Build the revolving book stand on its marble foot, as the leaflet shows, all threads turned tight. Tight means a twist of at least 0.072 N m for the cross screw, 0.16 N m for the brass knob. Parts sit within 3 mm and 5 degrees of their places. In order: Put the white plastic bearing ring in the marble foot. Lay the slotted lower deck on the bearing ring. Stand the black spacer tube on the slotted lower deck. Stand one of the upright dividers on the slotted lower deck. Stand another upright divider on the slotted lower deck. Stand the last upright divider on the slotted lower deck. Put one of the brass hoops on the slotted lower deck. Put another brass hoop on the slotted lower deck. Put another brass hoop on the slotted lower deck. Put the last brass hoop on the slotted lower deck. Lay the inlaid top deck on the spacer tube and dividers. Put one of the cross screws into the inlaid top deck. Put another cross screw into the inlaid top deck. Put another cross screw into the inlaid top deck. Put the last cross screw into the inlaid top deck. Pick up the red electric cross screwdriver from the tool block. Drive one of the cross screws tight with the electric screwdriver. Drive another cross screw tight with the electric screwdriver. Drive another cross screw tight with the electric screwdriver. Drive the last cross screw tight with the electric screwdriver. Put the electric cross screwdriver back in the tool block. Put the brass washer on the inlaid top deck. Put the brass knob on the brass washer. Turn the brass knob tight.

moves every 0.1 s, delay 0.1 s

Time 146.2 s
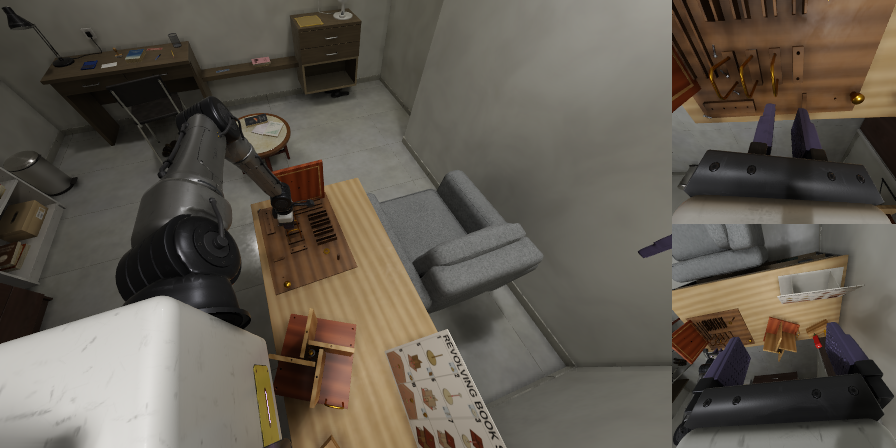C558 R609571271500600500533500406094e573538199 L448711380500600499520499402023e429587367 E571558

L496531506501486500500e513529496
L496522502500491501500e508521496
L499512501500496500500
L500504501500499500500
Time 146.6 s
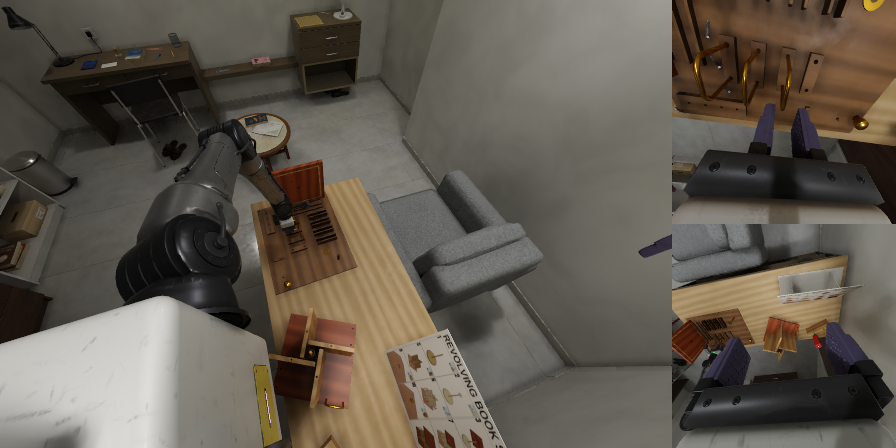C558 R609571271500600500533500406094e573538199 L447721382500600500534500406023e433596365 E571558

hold
hold
L500500499500500500500
hold
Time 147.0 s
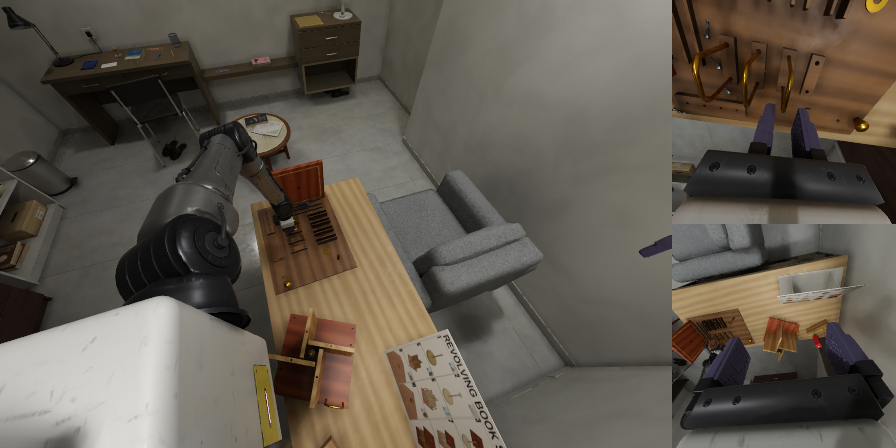C558 R609571271500600500533500406094e573538199 L447721382500600500534500406023e433596365 E571558

hold
hold
L501511500
L502521501
L502523499
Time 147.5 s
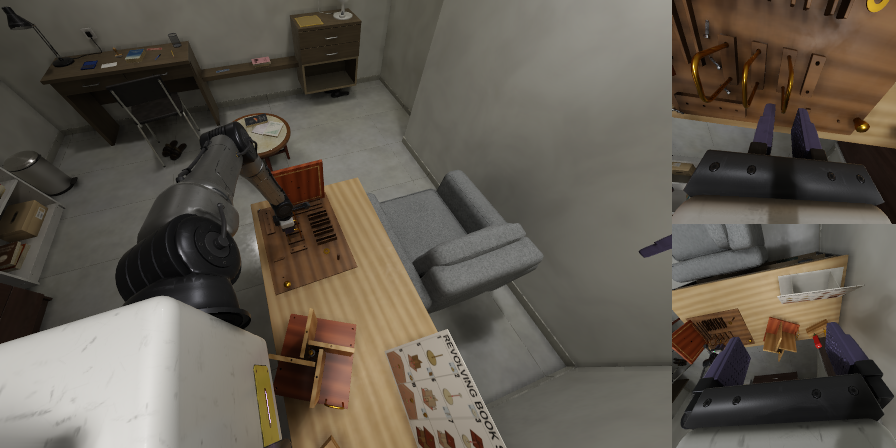C558 R609571272500600500533500406094e573538199 L447724382500600500534500406023e434601364 E571558

L500518500
L500510501
L500504500
hold
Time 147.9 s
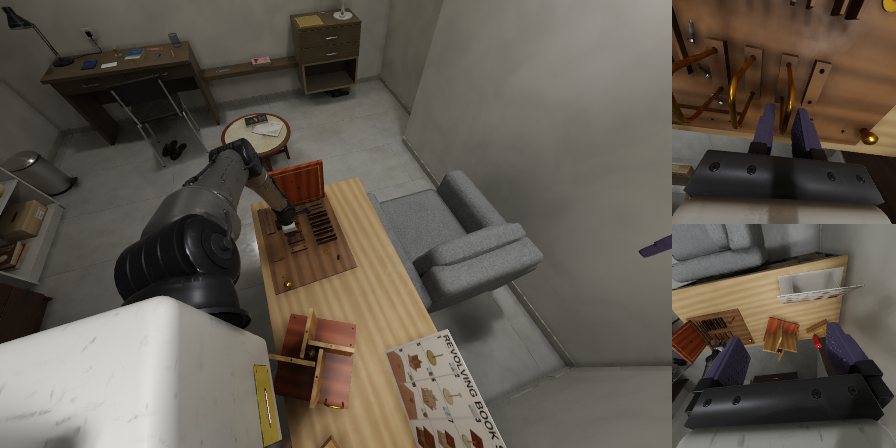C558 R609571271500600500533500406094e573538199 L447730382500600500534500406023e435606362 E571558

L500500500500500500477
hold
hold
hold
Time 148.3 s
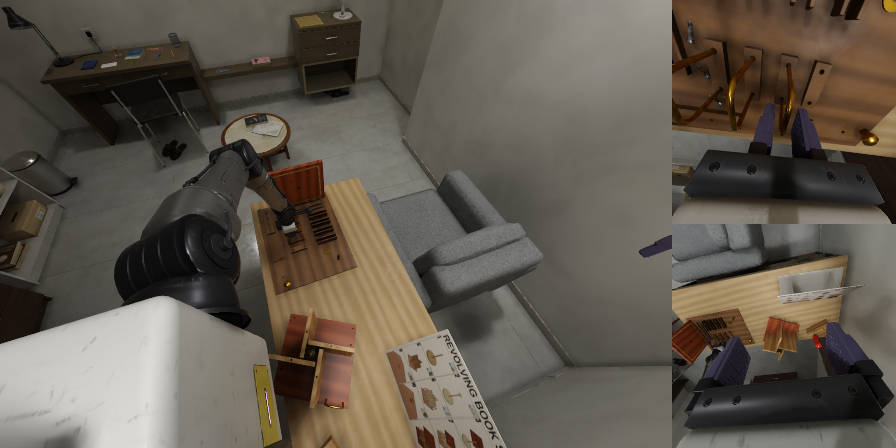C558 R609571271500600500533500406094e573538199 L447731382500600500534500406015e435606362 E571558

hold
hold
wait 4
L500499501
hold
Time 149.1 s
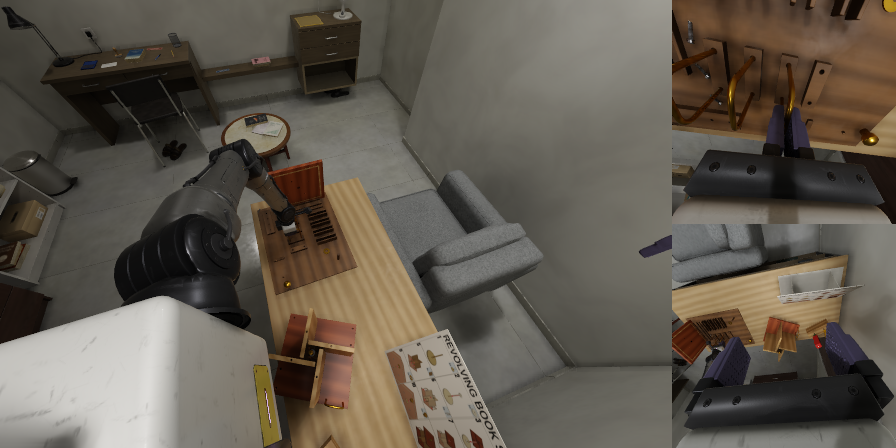C558 R609571271500600500533500406094e573538199 L447730382500600500534500406005e435606362 E571558

L500500501
hold
hold
L501486500
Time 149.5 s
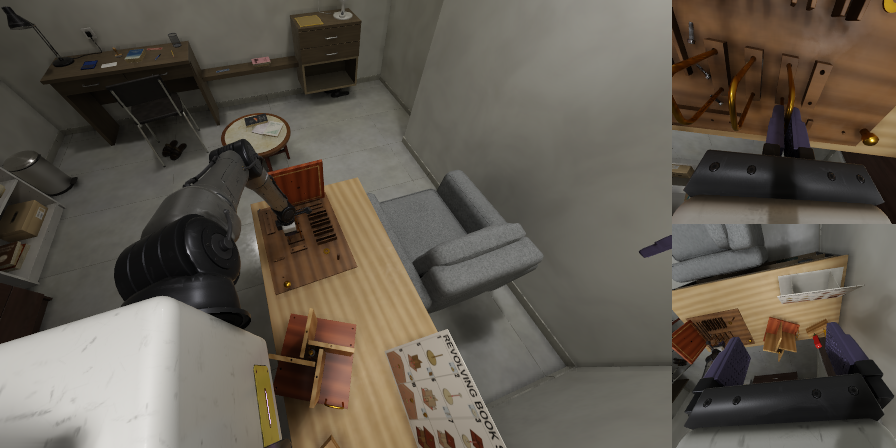C558 R609571271500600500533500406094e573538199 L447731382500600500534500406005e435606362 E571558

L501471499
L499458496500494500500
L498454488500487500500
L497460479500484500500
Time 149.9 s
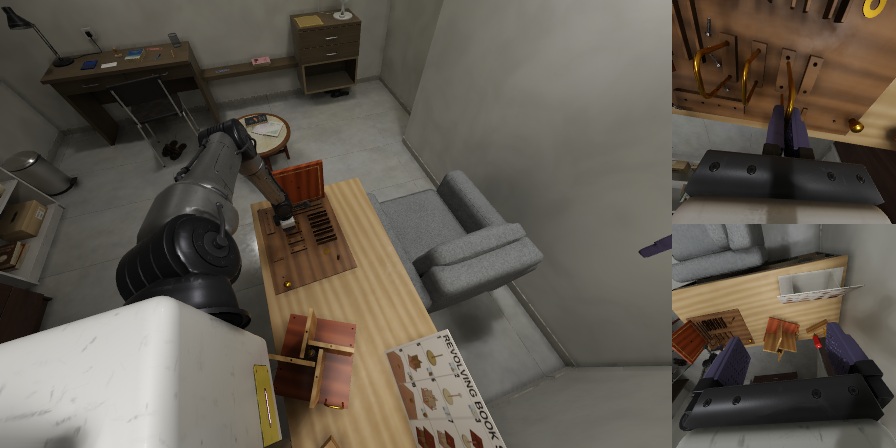C558 R609571271500600500533500406094e573538199 L447715380500600500543500410005e431589367 E571558

L496469473499483500500
L496474470499483500500
L494476465500482500500
L494478458500482499500
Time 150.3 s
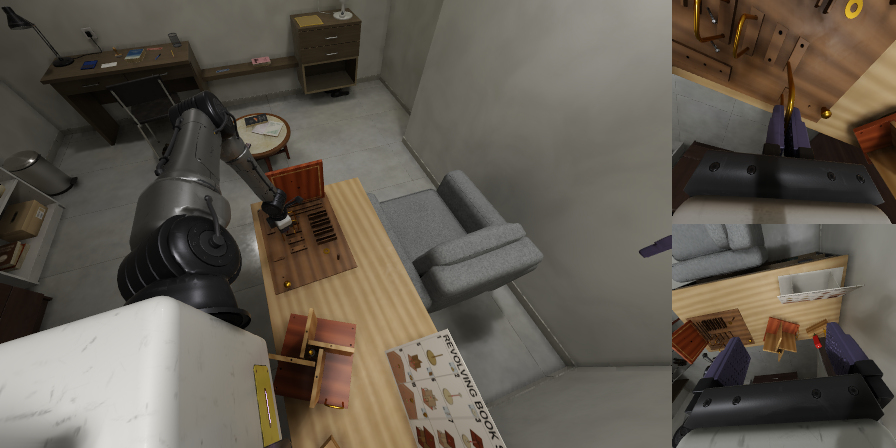C558 R609571272500600500533500406094e573538199 L445702368500600500564501424005e423577367 E571558

L493480452500482499500
L491482446500482500500
L491485442500483500500
L491488438499484500500
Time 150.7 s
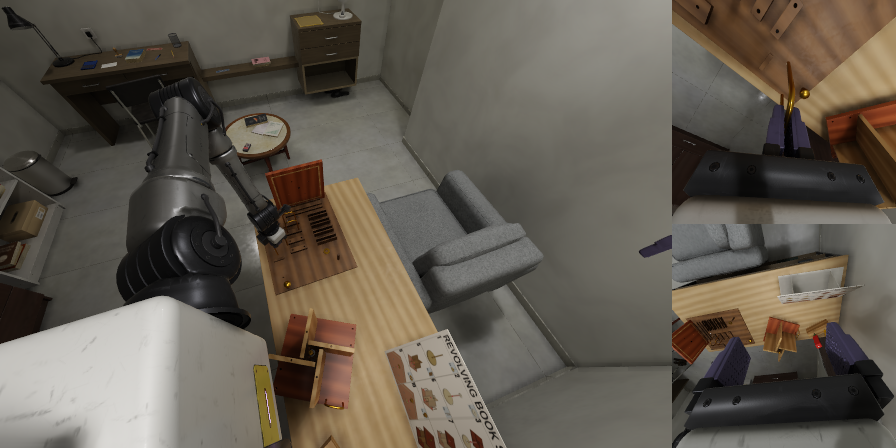C558 R609571271500600500533500406094e573538199 L442694344500600501582501443005e420572366 E571558

L490491438499486500500
L490494438500488500500
L491496438500489500500
L490498438500490500500
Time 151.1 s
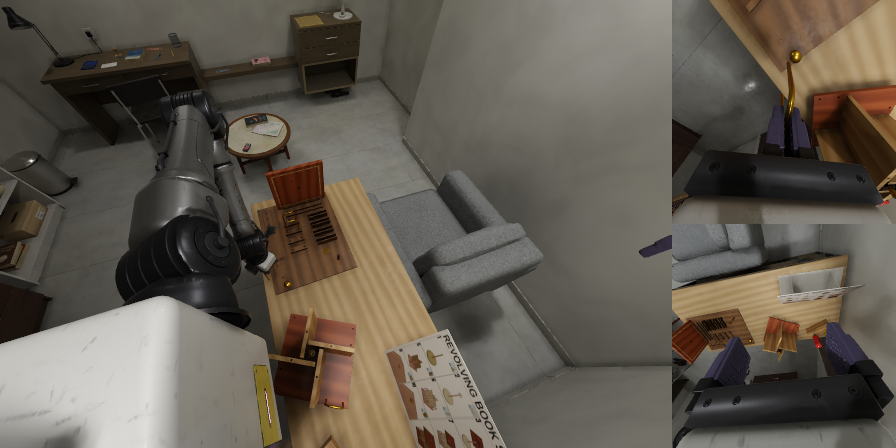C558 R609571271500600500533500406094e573538199 L438691317500600501591500459005e423581366 E571558

L490500438500491500500
L491501437499492500500
L492502437499493500500
L494505438500493500500e502564471
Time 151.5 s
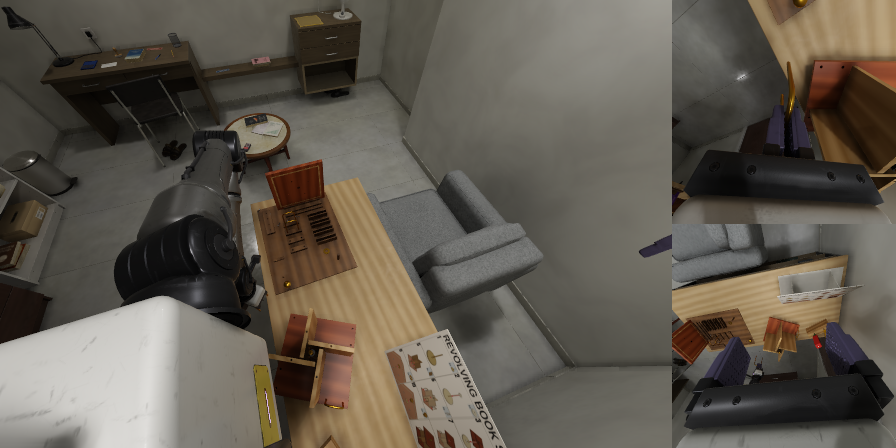C558 R609571271500600500533500406094e573538199 L434691290500600500596500471005e428605361 E571558

L496507437500493500500e496565462
L498509437500494500500e486560454
L503512439500494500500e475552447
L507517440500495500500e469544441
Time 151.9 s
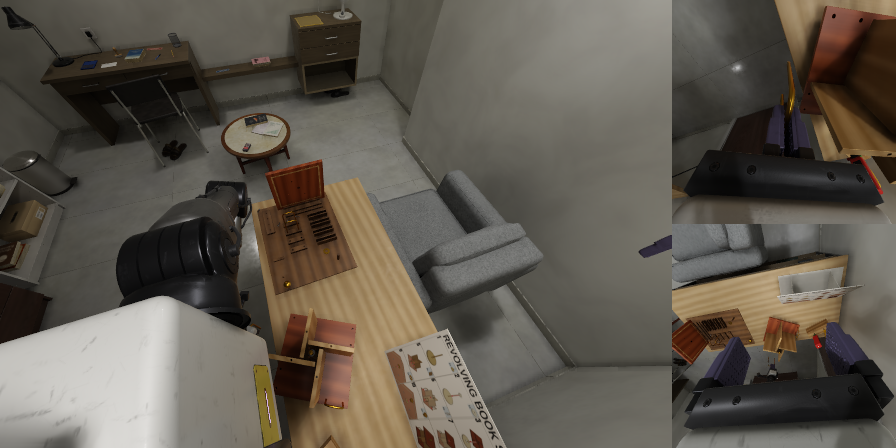C558 R609571271500600500533500406094e573538199 L433695263500600500598500480005e422631342 E571558

L513523445500496500500e480540442
L521530453
L527534465500499500500
L526535480499499500500
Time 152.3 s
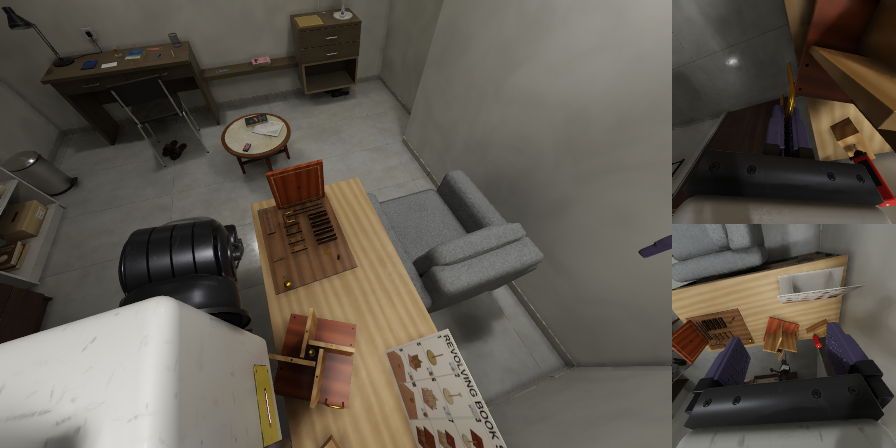C558 R609571271500600500533500406094e573538199 L442708242500600501599500484005e420647319 E571558

L520532493e517512488
L514525502e514507496
L509515503e508503499
L504506502
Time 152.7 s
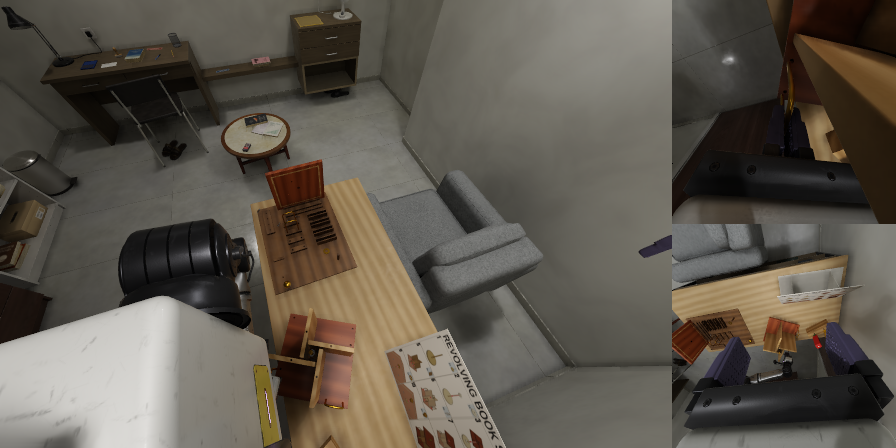C558 R609571271500600500533500406094e573538199 L448719241500600500599500485005e425650316 E571558

hold
L500500500
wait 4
L500501500
L500503500
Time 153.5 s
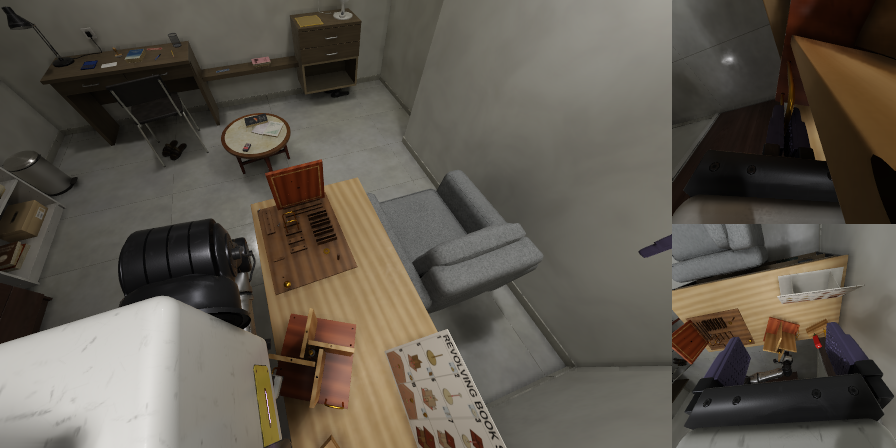C558 R609571271500600500533500406094e573538199 L449720241500600500599500485005e426650316 E571558

L501505500
L501505499
L501505499
L500506500
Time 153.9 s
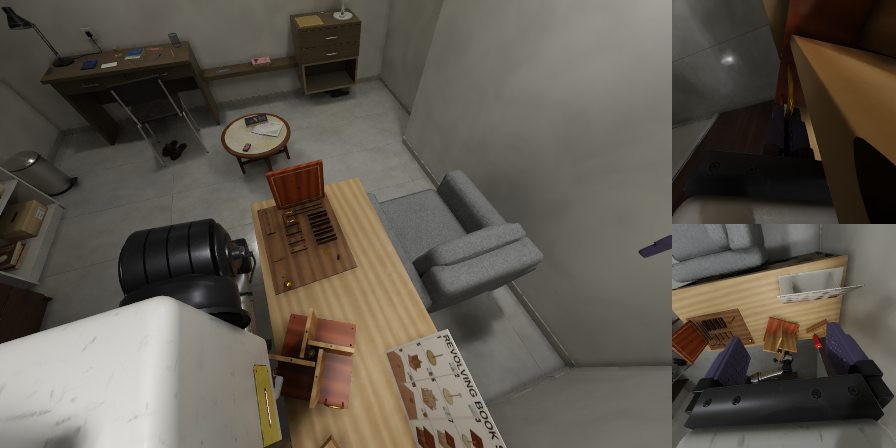C558 R609571271500600500533500406094e573538199 L449722241500600500599500485005e426651315 E571558

L500506500
L500504500
L500502500
hold
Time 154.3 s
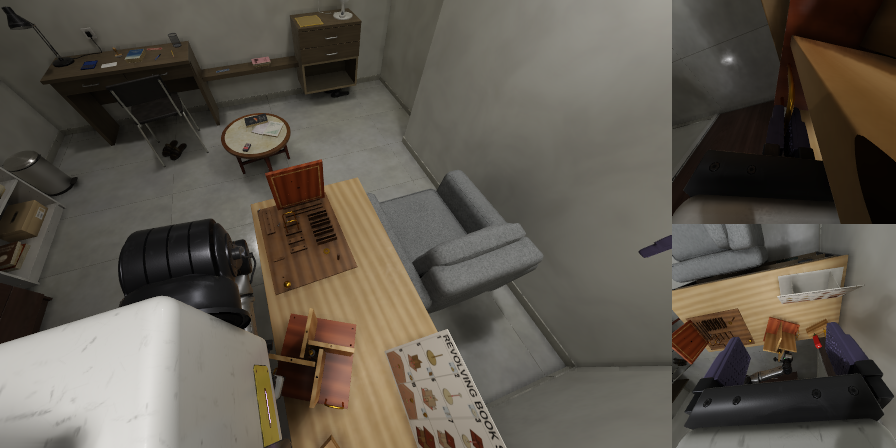C558 R609571271500600500533500406094e573538199 L449724241500600500599500485005e426651315 E571558

hold
L500500500500500500510
L500500500500500500507
hold
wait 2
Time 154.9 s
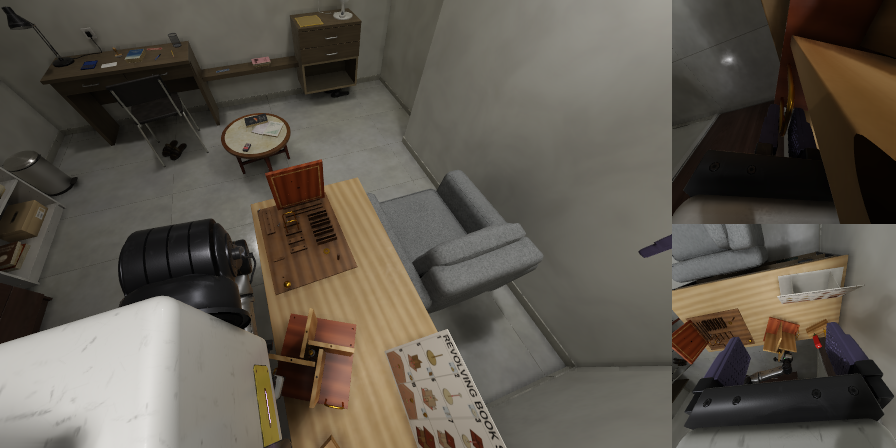C558 R609571271500600500533500406094e573538199 L449724241500600500599500485012e426651315 E571558

hold
hold
hold
L500486500
L498470500500501500511e498496507
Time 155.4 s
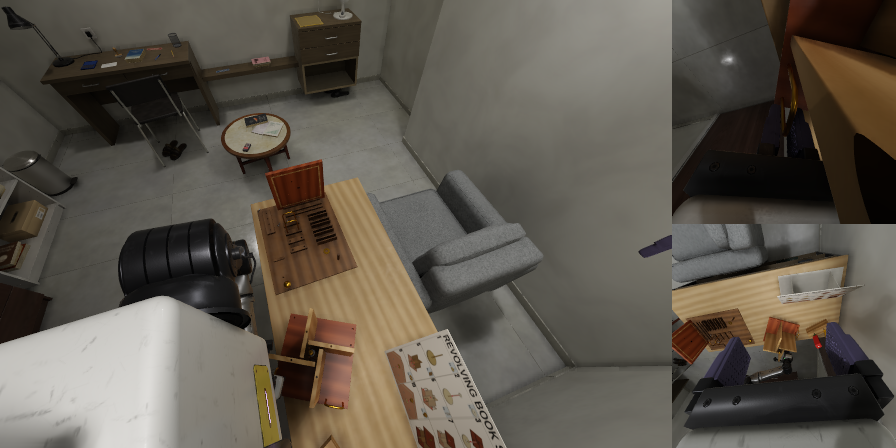C558 R609571271500600500533500406094e573538199 L449723241500600500599500485012e425651315 E571558

L488457499500507500500e495493510
L478450502501514500500e491490513
L469453515501516500500e488482524
L468462532500515500500e488473538
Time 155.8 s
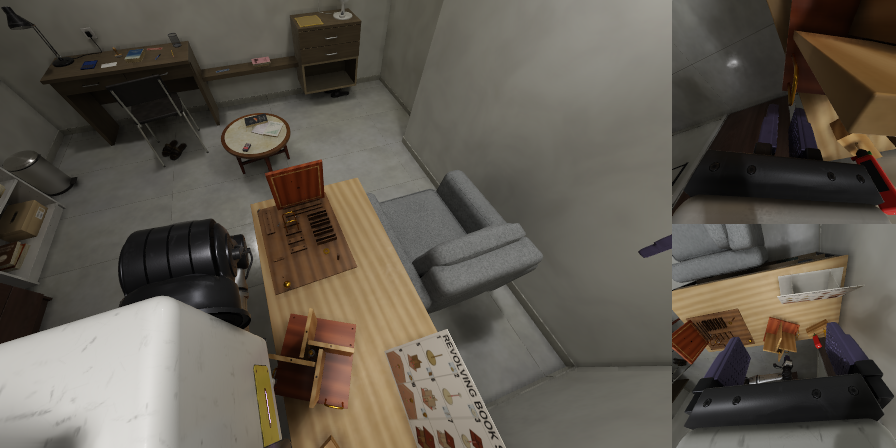C558 R609571271500600500533500406094e573538199 L442704241500600500596500472023e422646322 E571558

L472474548500513500500e491462549
L478485557500511500500e494453554
L483493562500509500500e497446553
L485497564500507500500e500441549
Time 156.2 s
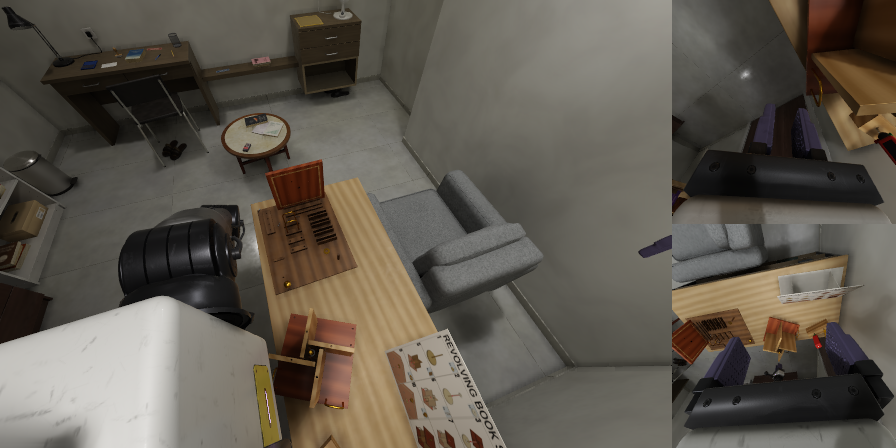C558 R609571271500600500533500406094e573538199 L431694263500600500589500455023e419626344 E571558

L488500564501506500500e502440542
L491503564501506500500
L495505565500507500500
L498505565500508500500
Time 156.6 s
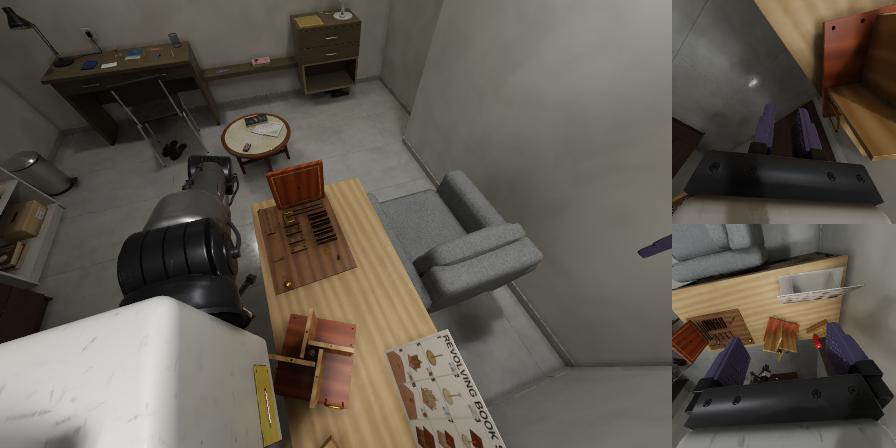C558 R609572273500600500532500405094e572539201 L426695293500600501584500446023e420601362 E571558

L501506564500508500500
L503507564500508501500
L505508564500508500500
L507508563500509500500
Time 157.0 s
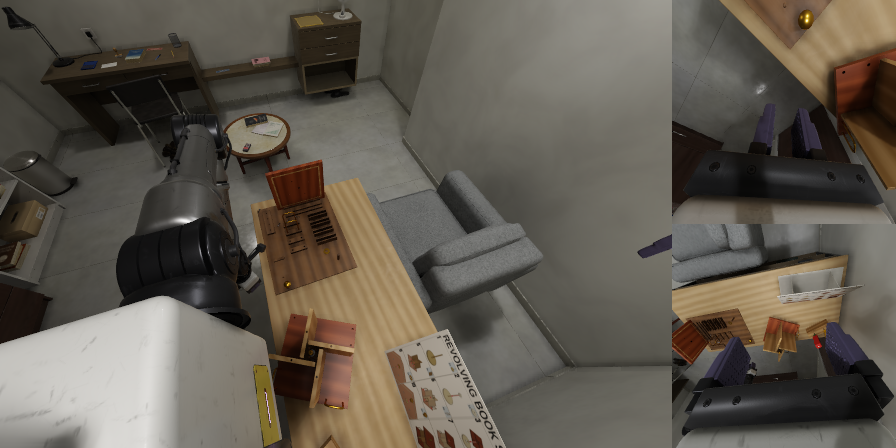C558 R609572273500600500532500405094e572539201 L427698321500600500577500436023e421583368 E571558

L509509562500509500500
L511510562500509500500
L512510560500509500500
L512509557501509500500
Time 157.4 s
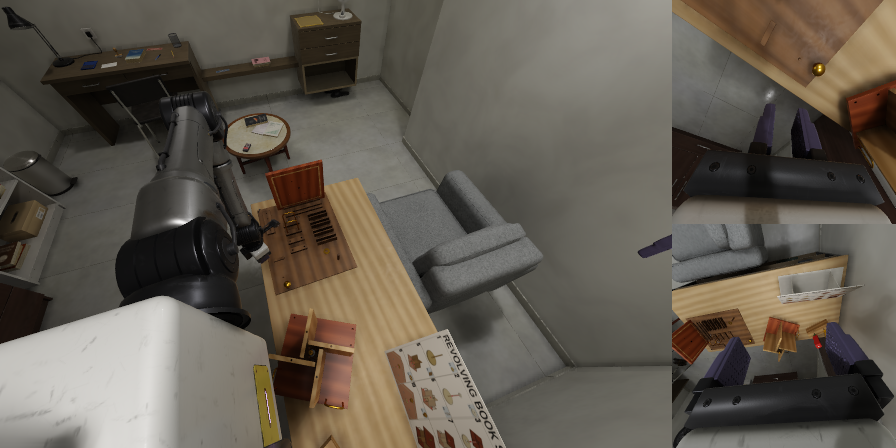C558 R609572273500600500532500405094e572539201 L431702349500600500567500426023e422577369 E571558

L511508548501508500500
L510507538500507500500
L509507533500506500500
L509507532500506500500
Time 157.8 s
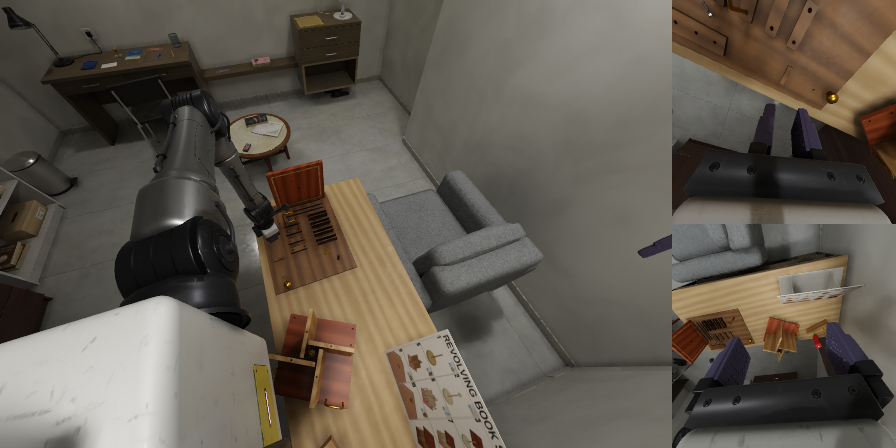C558 R609572273500600500532500405094e572539201 L436706368500600500558500419023e423579369 E571558

L509508532500506501500
L508509532500507501500
L508510533500507500500
L509514533500508500500
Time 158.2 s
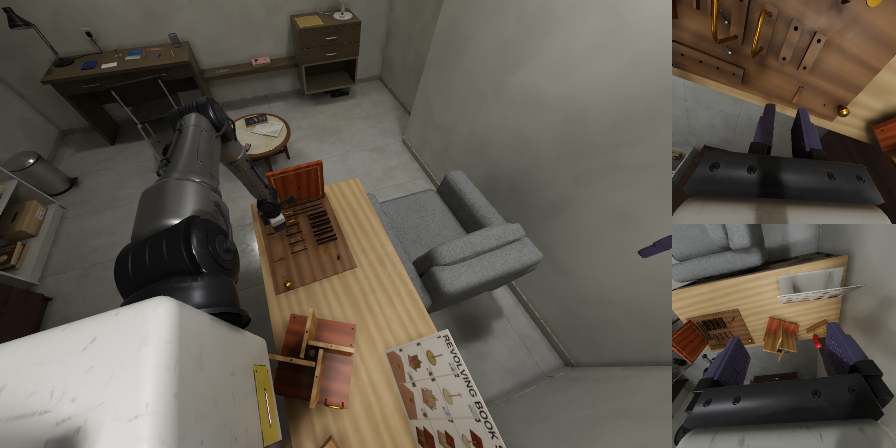C558 R609572273500600500532500405094e572539201 L440710382500600500551500414023e425585369 E571558

L509520533500511500500
L508523527500512500500
L504521518501510500500
L501516509501506500500
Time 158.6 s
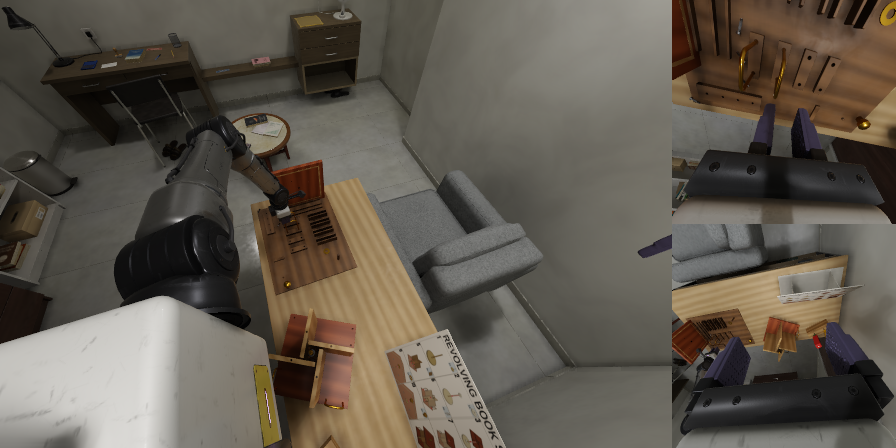C558 R609572273500600500532500405094e572539201 L444718395500600500537500407023e429598367 E571558

hold
L500502500500501500500
hold
L500500500
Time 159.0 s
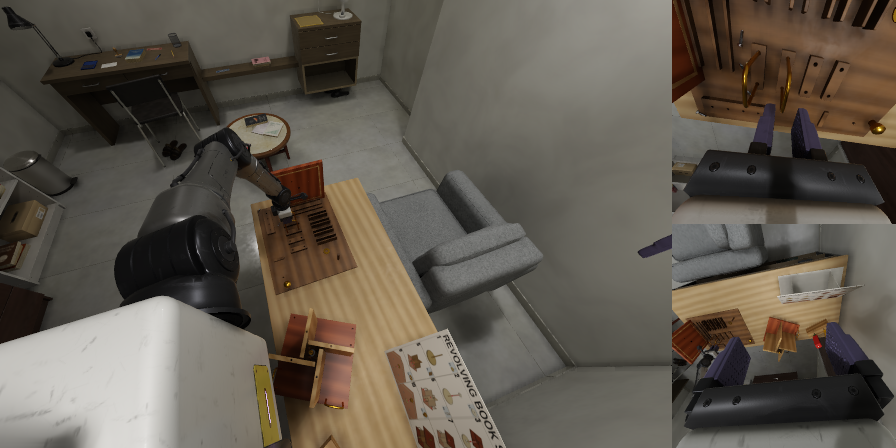C558 R609572273500600500532500405094e572539201 L444721397500600500533500406023e429600366 E571558

hold
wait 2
L500512501
L500523501
L499526498e509528491
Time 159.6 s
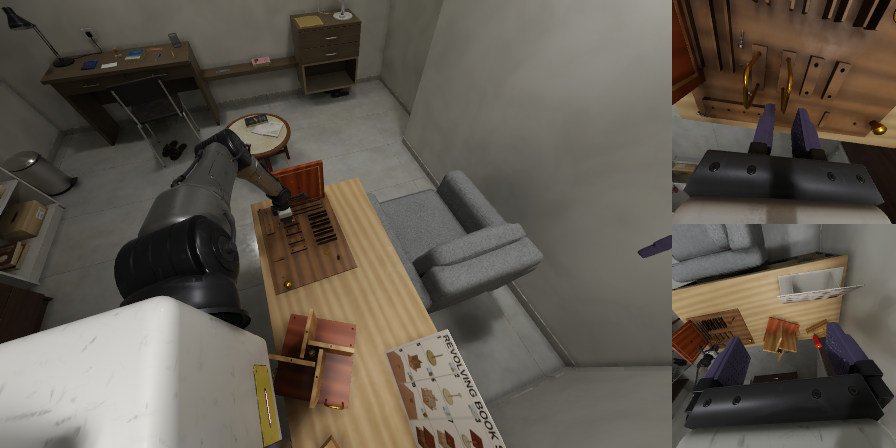C558 R609572273500600500532500405094e572539201 L444724397500600500533500406023e431606364 E571558

L499520499
L500511501
hold
hold
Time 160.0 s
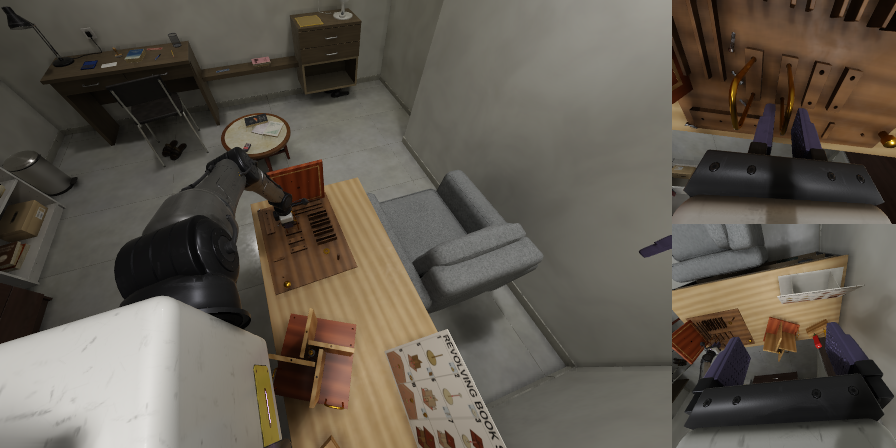C558 R609571271500600500533500406094e573538199 L443731394500600500534500406023e432611359 E571558

L500499501500500501477
L500500500
hold
hold
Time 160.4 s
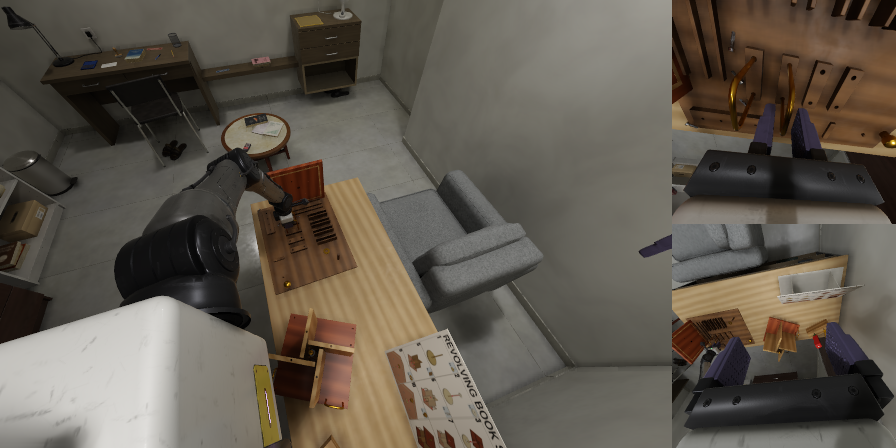C558 R609571271500600500533500406094e573538199 L443730394499600500534500406023e433611359 E571558

hold
hold
hold
hold
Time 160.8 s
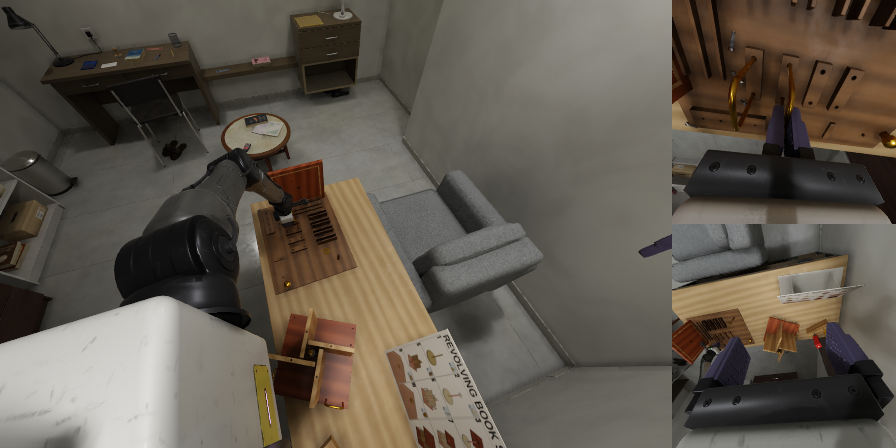C558 R609571271500600500533500406094e573538199 L443730394499600500534500406005e433611359 E571558

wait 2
L500487500
L501472500500501499500
L502459499500506499500
L506453493500512500500
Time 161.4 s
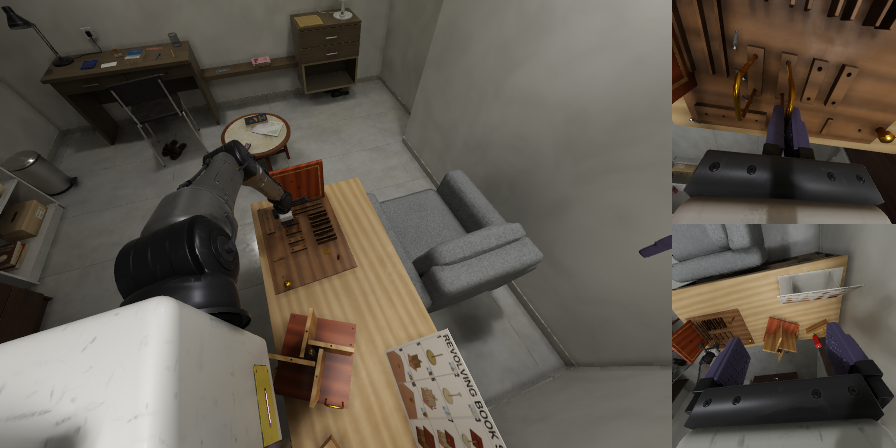C558 R609571272500600500533500406094e573538200 L443723394500600501532501405005e430599364 E571558

L515453482499519500500
L524456470499524500500
L530464461499526500500
L534471457500526500500
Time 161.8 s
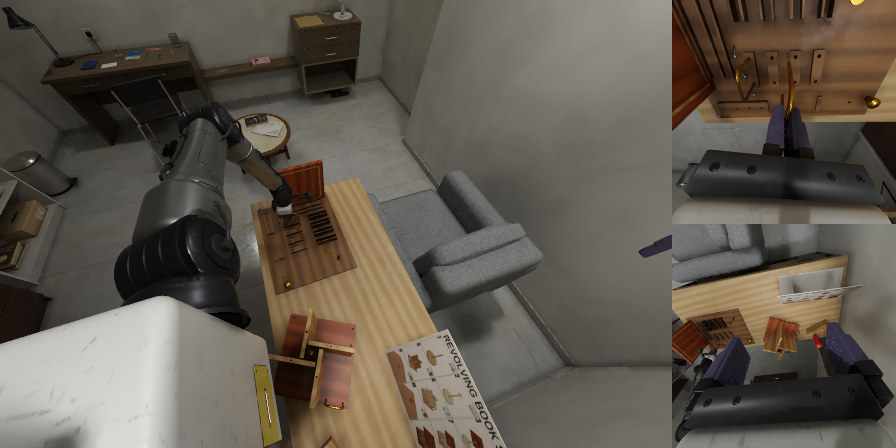C558 R609571271500600500533500406094e573538199 L451703385500600501503501400005e425580367 E571558

L538478454500526500500
L539483453499526500500
L539488453499526500500
L538492452500526500500
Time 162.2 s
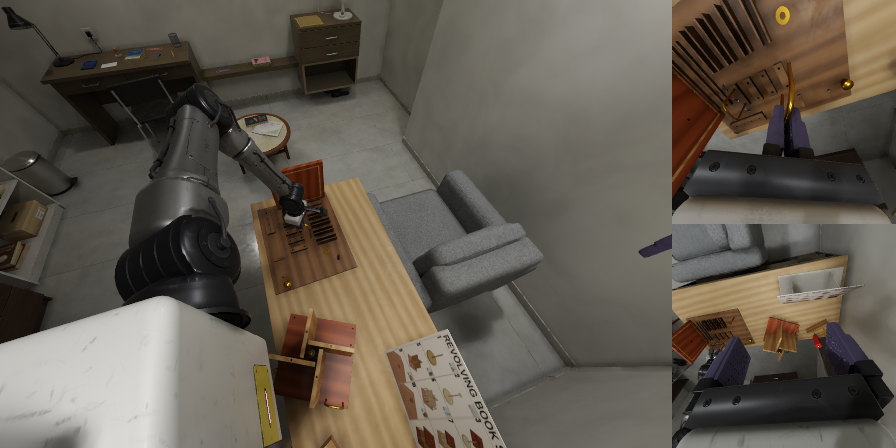C558 R609571271500600500533500406094e573538199 L467694365500600500465500406005e426578367 E571558

L539497451500525500500
L539500451500524500500
L537503450500524500500
L536506449500523499500e528534497
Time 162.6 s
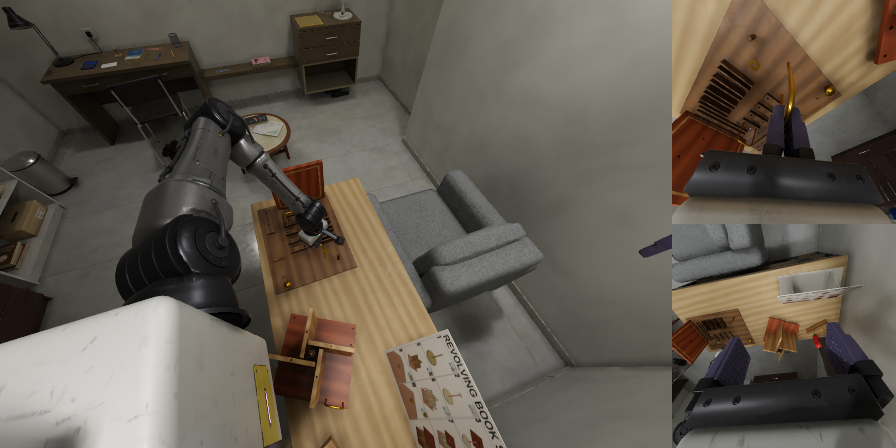C558 R609571271500600500533500406094e573538199 L484693344500600500432500426005e433590367 E571558

L535508449499523499500
L533510448499523500500
L530513447500522500500
L529515446500522500500
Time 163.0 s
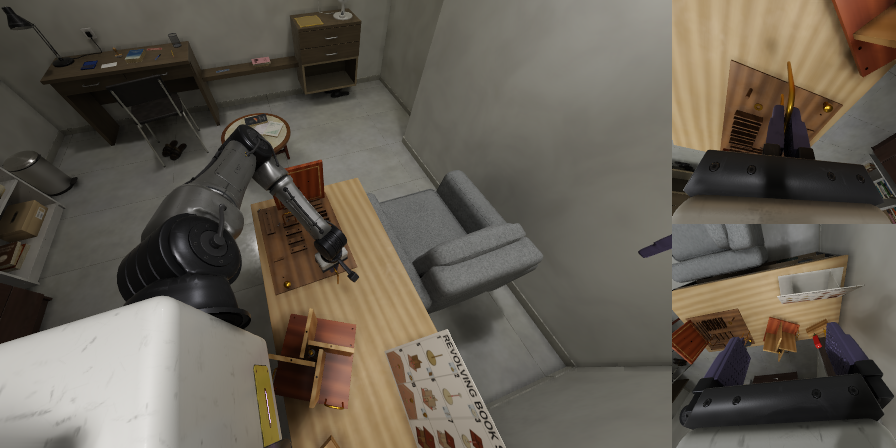C558 R609572273500600500532500405094e572539201 L498697324500600500411500454005e448607366 E571558

L528516447500521500500
L526518448500521500500
L523521447500521500500e541534472
L520523449500520499500e539530470
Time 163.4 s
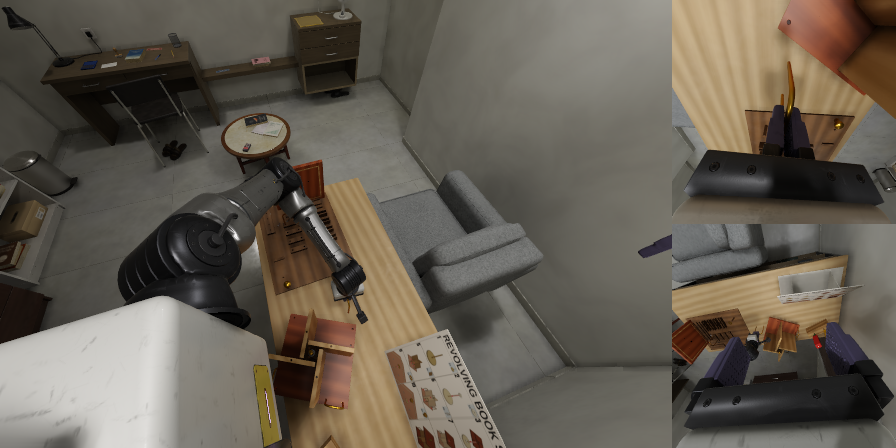C558 R609571271500600500533500406094e573538199 L510705299500600500401500485005e465623353 E571558

L513524458500518499500
L505525468500515500500
L499521479500511500500
L497516487500507500500
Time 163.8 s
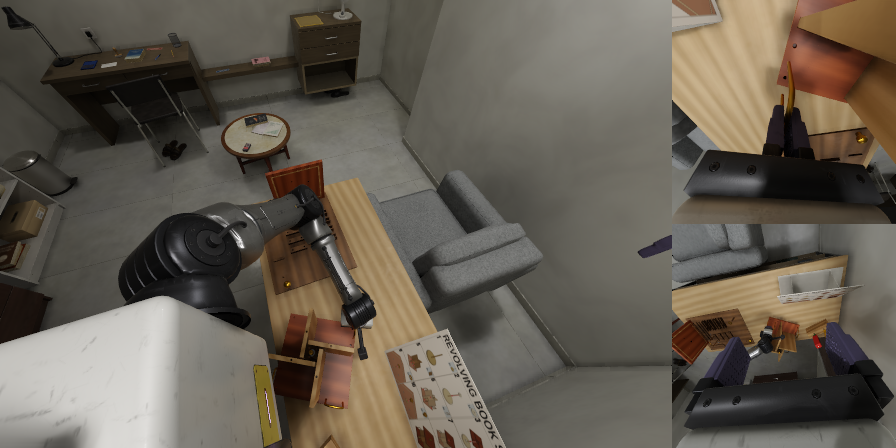C558 R609572273500600500532500405094e572539201 L515716284500600500401500511005e475633344 E571558

L497508495500504500500
hold
hold
hold
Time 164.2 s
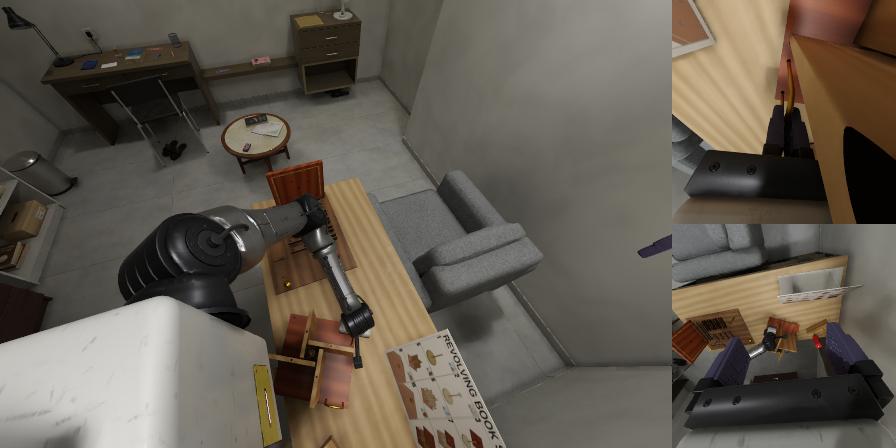C558 R609572273500600500532500405094e572539201 L514719282501600500401500516005e476635343 E571558

L500500500
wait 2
L500501500
L500503500
L500505500
L499506500
L499506501
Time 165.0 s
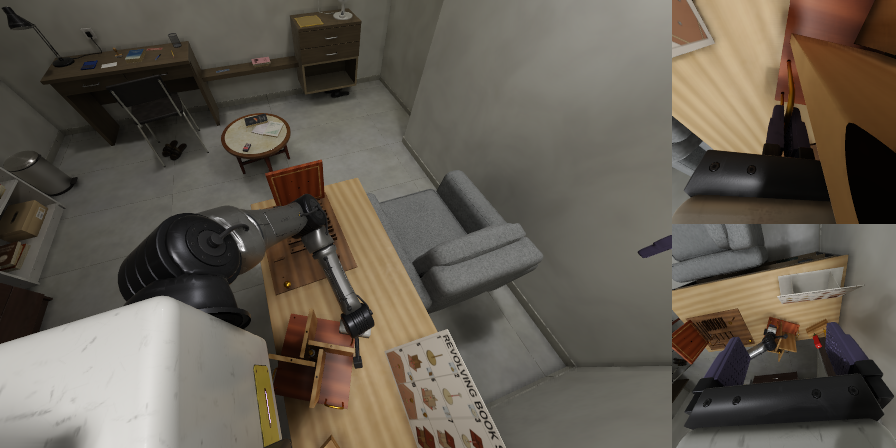C558 R609572273500600500532500405094e572539201 L514721282501600500401500516005e476635342 E571558

L500505501
L500505500
L500506500
L500506500
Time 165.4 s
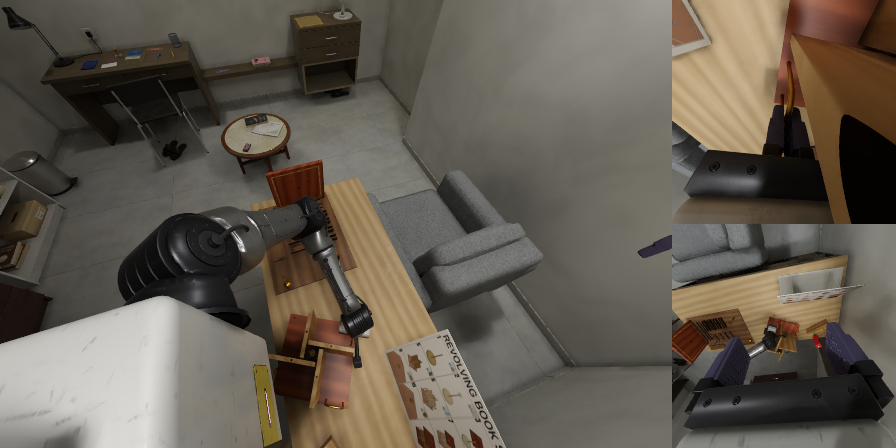C558 R609572273500600500532500405094e572539201 L514723282501600500401500516005e476636341 E571558

hold
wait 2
L500500500500500500510
L500500500500500500507
hold
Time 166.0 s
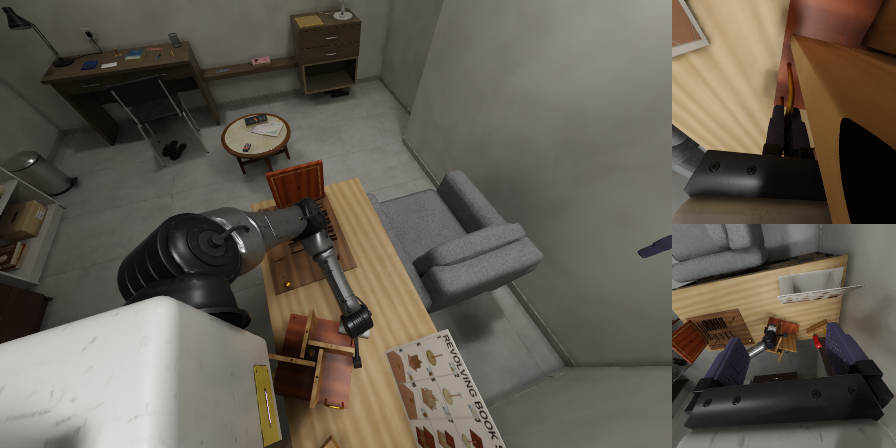C558 R609572273500600500532500405094e572539201 L514724282501600500401500516005e476637341 E571558

hold
hold
hold
hold
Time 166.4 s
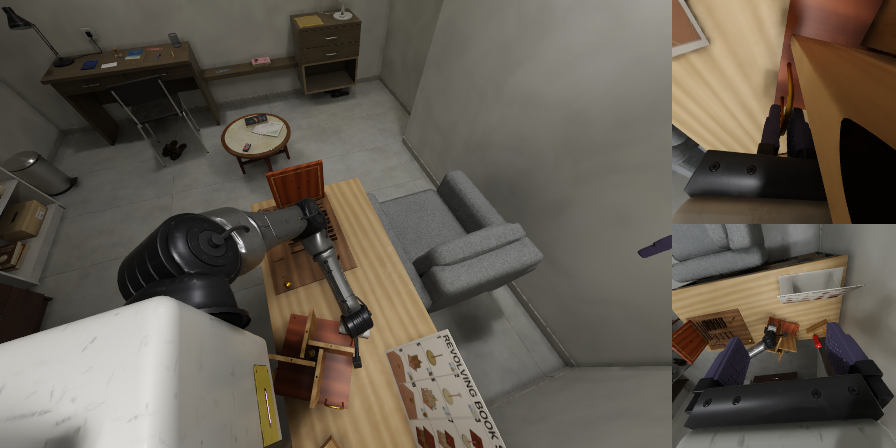C558 R609572273500600500532500405094e572539201 L514724282501600500401500516012e476637341 E571558

hold
L500487500
L500473500500501500524
L505460502500509503500
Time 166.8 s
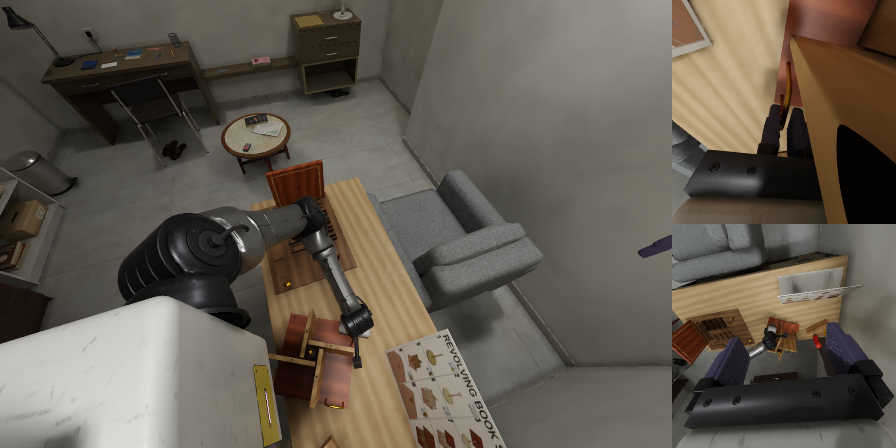C558 R609572273500600500532500405094e572539201 L514719282501600500401501517012e475634343 E571558

L509451500500518505500
L512449495500524507500
L509453488499526508500
L506460476498527508500
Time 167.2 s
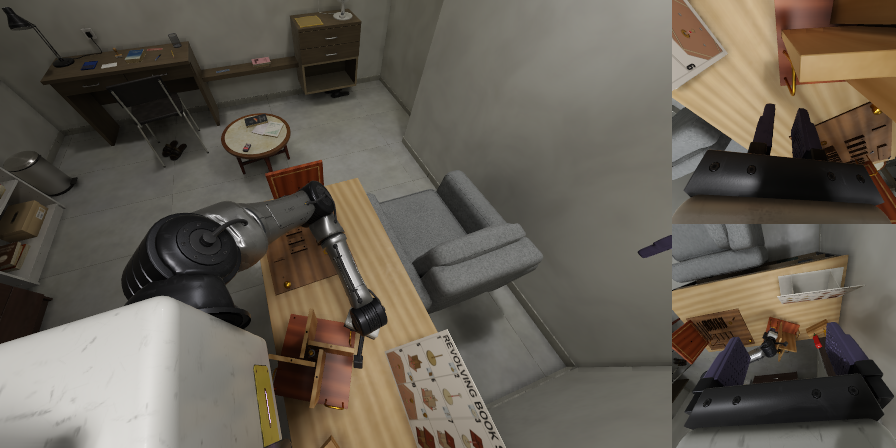C558 R609572273500600500532500405094e572539201 L518698279492600501412492547033e485625347 E571558

L501467466498528509500
L496475455498528509500
L493481449497527508500
L491492449495526508500
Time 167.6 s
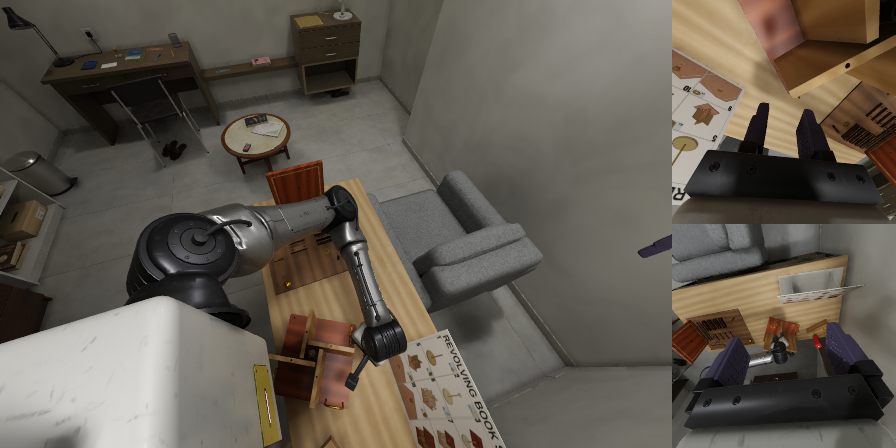C558 R609572273500600500532500405094e572539201 L516686261480598503440485579036e502625336 E571558

L490503451495526509500
L490515454494526509500
L491524457493526509500
L491533462493524509500
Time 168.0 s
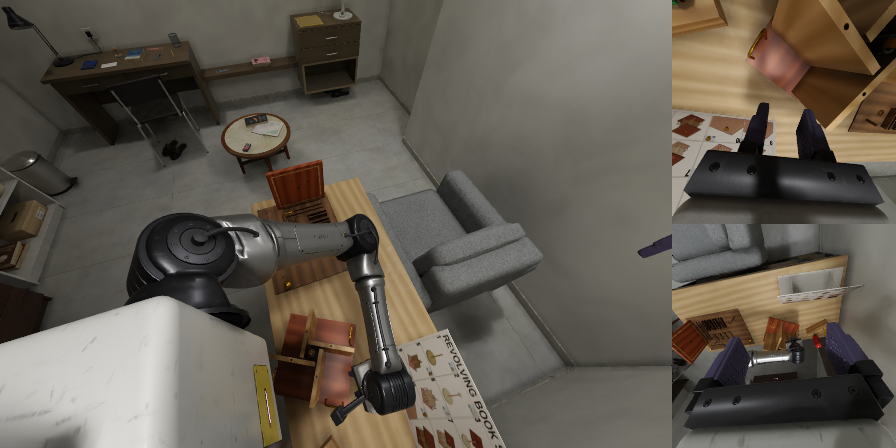C558 R609572273500600500532500405094e572539201 L512692241469595505477487597036e511631318 E571558

L491539466492523508500
L491538474492520507500
L491533483494516505500
L492526491495512504500
